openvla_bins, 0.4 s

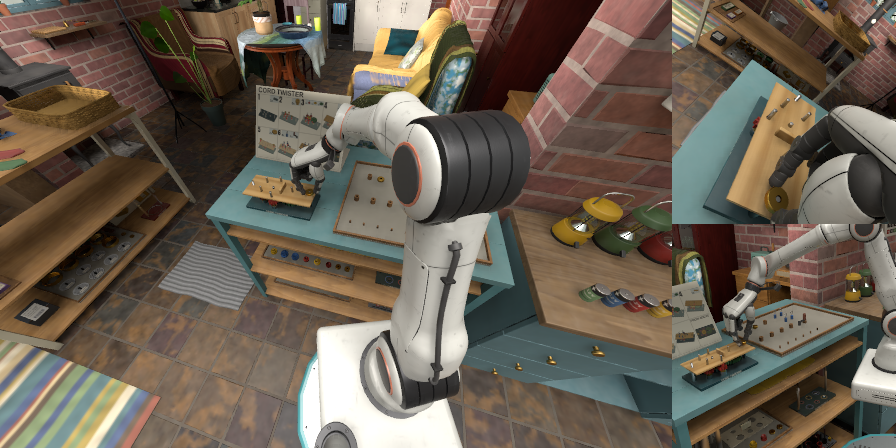R -94 -122 800, 0 62 79, -93 -29 23, 8, tips 11 47 177, 31 88 179, 10 63 99, -14 59 88, -31 57 79. Base. Head -6 51. Camera 645, 0 -62 -78

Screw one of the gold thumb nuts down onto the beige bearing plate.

128 128 128 128 128 128 0 130 121 129 123 137 130 128 128 128 128 128 128 128 128 128 128 128 128 128 128
